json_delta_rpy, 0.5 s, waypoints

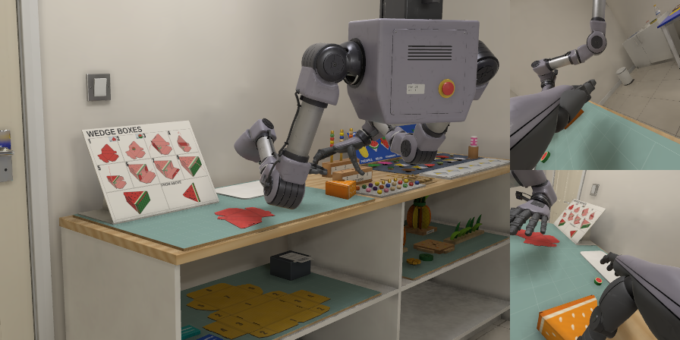R 577 -69 894, -17 30 -94, 45 87 19, 96, tips 15 -37 107, 29 132 104, 5 131 107, -19 129 105, -45 124 84. L 389 149 877, 1 -34 -94, -4 94 -34, 29, tips 56 -104 74, 30 -142 99, 5 -153 102, -20 -145 98, -44 -122 85. Base. Camera -1569 935 1297, 94 -31 -17, -31 -95 0

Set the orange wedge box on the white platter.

{"right": {"position": {"x": -0.6, "y": -6.8, "z": -18.8}, "rotation": {"roll": -0.5, "pitch": 0.1, "yaw": -0.5}, "thumb": {"thumb_x": -0.2, "thumb_y": 10.8, "thumb_z": 9.0}, "index": {"index_x": -1.2, "index_y": -12.5, "index_z": 10.7}, "middle": {"middle_x": 0.0, "middle_y": -12.5, "middle_z": 10.3}, "ring": {"ring_x": 0.9, "ring_y": -10.2, "ring_z": 9.5}, "little": {"little_x": 2.6, "little_y": -10.8, "little_z": 12.0}}, "left": {"index": {"index_x": -0.2, "index_y": -1.8, "index_z": -3.1}, "middle": {"middle_x": 0.0, "middle_y": -0.9, "middle_z": -0.6}, "ring": {"ring_x": 0.0, "ring_y": 0.2, "ring_z": 0.6}, "little": {"little_x": 0.0, "little_y": 0.0, "little_z": 0.1}}, "base": {"forward": 0.1, "left": -0.1, "turn_left": 0.0}}
